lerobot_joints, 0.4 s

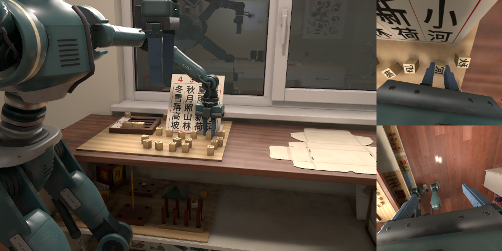R joints -26 134 39 109 -52 82 -140, 401 -262 391, 0 0 -100, 0 -100 0, 110. L joints 84 64 -120 74 -81 56 83, 447 485 37, -1 -1 -100, 97 -25 0, 23. Torso joints 381. Base. Camera 523 -895 478, -11 95 -28, 99 12 0
{"right_j1.pos": -26.3, "right_j2.pos": 134.0, "right_j3.pos": 38.6, "right_j4.pos": 108.6, "right_j5.pos": -52.0, "right_j6.pos": 81.6, "right_j7.pos": -139.6, "right_grip.pos": 100, "left_j1.pos": 84.4, "left_j2.pos": 64.1, "left_j3.pos": -120.2, "left_j4.pos": 73.7, "left_j5.pos": -80.8, "left_j6.pos": 55.9, "left_j7.pos": 82.8, "left_grip.pos": 21, "t1.pos": 381.4, "forward.pos": 0.0, "left.pos": 0.0, "turn_left.pos": 0.0}

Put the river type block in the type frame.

{"right_j1.pos": -26.1, "right_j2.pos": 134.0, "right_j3.pos": 38.7, "right_j4.pos": 108.5, "right_j5.pos": -51.9, "right_j6.pos": 81.9, "right_j7.pos": -139.7, "right_grip.pos": 100, "left_j1.pos": 92.9, "left_j2.pos": 68.3, "left_j3.pos": -122.5, "left_j4.pos": 79.6, "left_j5.pos": -82.1, "left_j6.pos": 61.2, "left_j7.pos": 84.0, "left_grip.pos": 0, "t1.pos": 379.5, "forward.pos": 0.0, "left.pos": 0.0, "turn_left.pos": 0.0}
